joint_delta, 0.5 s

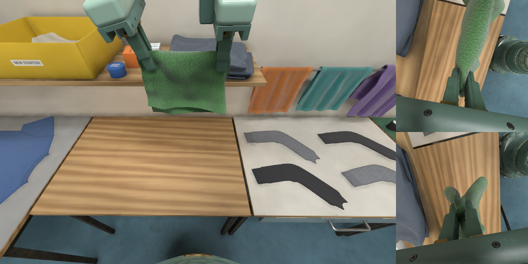R joints 121 18 -84 92 -117 125 120, 437 -46 563, 18 0 -98, -98 -4 -18, 11. L joints 123 35 -88 100 -100 106 -54, 440 98 564, 17 -23 -96, -98 -3 -17, 10. Torso joints 418. Base. Head 0 48. Camera 120 0 704, 67 0 -74, 0 -100 0

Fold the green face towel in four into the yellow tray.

R485497486487506482500496 L480496492488496490490496 T551 B500500500
